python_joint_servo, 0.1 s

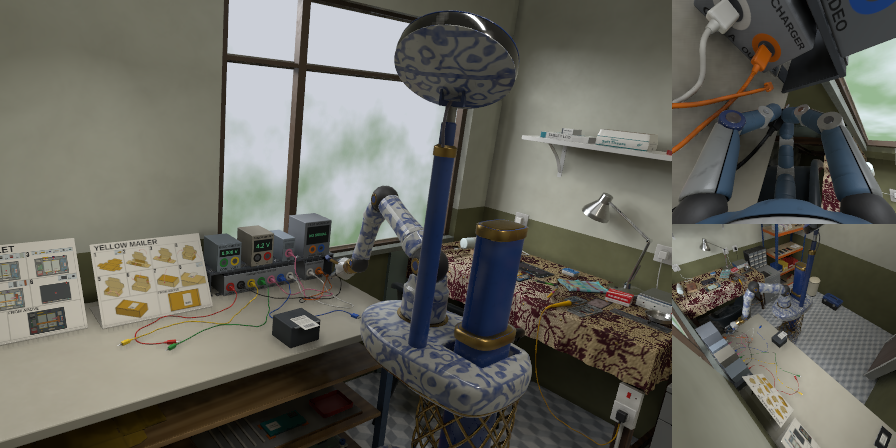R joints 14 61 0 99 4 -42 59, 712 -177 48, 84 -26 -48, -3 -90 43, 5, tips 0 -12 146, 5 3 143, -9 9 146. Torso joints 528. Base. Camera -876 1141 818, 75 -61 -26, -61 -79 9
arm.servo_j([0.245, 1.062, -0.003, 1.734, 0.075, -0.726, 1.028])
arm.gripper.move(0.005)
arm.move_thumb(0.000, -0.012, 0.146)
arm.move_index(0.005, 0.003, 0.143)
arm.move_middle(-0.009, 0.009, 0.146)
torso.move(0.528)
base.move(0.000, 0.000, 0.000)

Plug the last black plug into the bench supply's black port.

arm.servo_j([0.258, 1.061, 0.003, 1.745, 0.041, -0.736, 1.035])
arm.gripper.move(0.000)
arm.move_thumb(0.000, -0.007, 0.144)
arm.move_middle(-0.004, 0.003, 0.142)
